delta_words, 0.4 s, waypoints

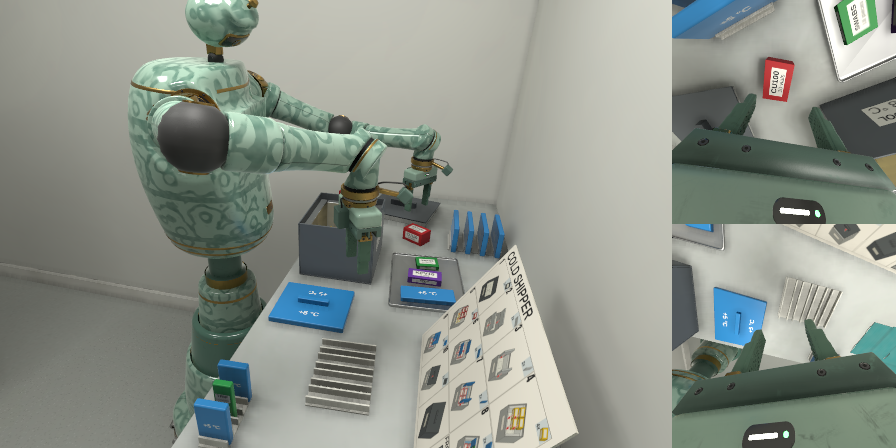R 49 406 684, 0 100 0, 29 0 -96, 56. L 269 504 1200, -2 100 0, -76 -1 -65, 74. Base. Camera 1498, 1 44 90, 100 -2 0

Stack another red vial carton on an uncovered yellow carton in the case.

R right 0 L right 12 down 63 away 6 ccw 3 tipright 1 B500500500
